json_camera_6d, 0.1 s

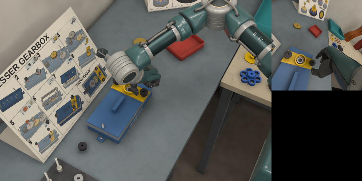R 21 -11 1188, 0 61 79, 67 -58 45, 24, tips 15 20 125, 15 74 126, 6 44 74, -10 40 66, -21 39 59. Base. Camera 1043, 0 -61 -79
{"arm": {"position": [0.021, -0.011, 1.188], "rotation": [-0.740, -0.534, 0.408, 0.673, -0.585, 0.454], "gripper": 0.024, "thumb": [0.015, 0.020, 0.125], "index": [0.015, 0.074, 0.126], "middle": [0.006, 0.044, 0.074], "ring": [-0.010, 0.040, 0.066], "little": [-0.021, 0.039, 0.059]}, "base": [0.000, 0.000, 0.000]}

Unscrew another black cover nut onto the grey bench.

{"arm": {"position": [0.027, -0.003, 1.208], "rotation": [-0.653, -0.601, 0.461, 0.758, -0.515, 0.401], "gripper": 0.024, "thumb": [0.015, 0.020, 0.125], "index": [0.015, 0.074, 0.126], "middle": [0.006, 0.043, 0.074], "ring": [-0.010, 0.040, 0.065], "little": [-0.021, 0.039, 0.058]}, "base": [0.000, 0.000, 0.001]}
